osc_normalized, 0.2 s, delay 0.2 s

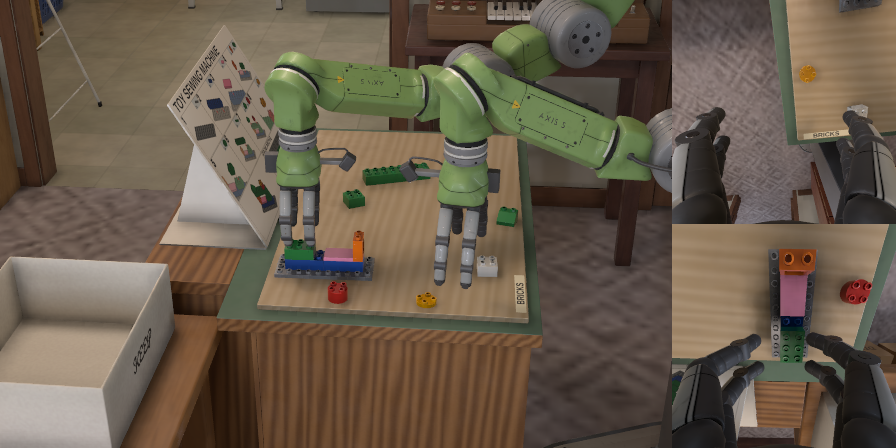R 653 -165 80, 0 0 -100, 33 95 0, 50, tips 18 -33 146, 18 33 146, -18 33 146, -18 -33 146. L 468 72 135, 0 0 -100, -51 -86 0, 126, tips 18 74 147, 18 -74 147, -18 -74 147, -18 74 147. Base. Camera 968 1285 891, -22 -85 -48, -97 26 -2

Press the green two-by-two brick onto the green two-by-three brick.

[-0.149, -0.220, 0.001, -0.002, 0.000, 0.135, 0.21, 0.000, 0.000, 0.000, 0.000, 0.000, 0.000, 0.000, 0.000, 0.000, 0.000, 0.000, 0.000, -0.002, 0.000, 0.001, 0.000, 0.000, 0.000, -1.00, 0.000, 0.000, 0.000, 0.000, 0.000, 0.000, 0.000, 0.000, 0.000, 0.000, 0.000, 0.000, 0.000, 0.000, 0.000]
